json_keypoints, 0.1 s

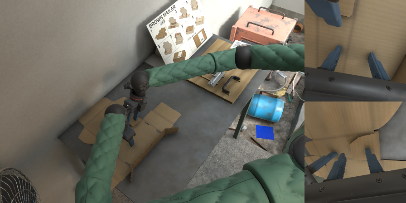R 737 329 32, -5 42 -91, 12 -90 -42, 44. L 683 408 15, 2 -8 -100, -99 -12 -1, 61. Camera 126 672 1041, 49 -38 -79, -67 -74 -6
{"right": {"points": [743.0, 278.8, 140.5, 733.3, 358.1, 45.4, 740.7, 300.6, 18.2]}, "left": {"points": [681.0, 417.1, 135.1, 642.5, 403.0, 15.2, 723.2, 413.0, 15.7]}}

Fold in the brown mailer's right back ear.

{"right": {"points": [742.7, 281.2, 135.8, 733.1, 360.4, 40.6, 740.4, 303.1, 13.6]}, "left": {"points": [678.5, 416.5, 126.9, 641.2, 402.0, 6.7, 722.0, 412.1, 8.0]}}
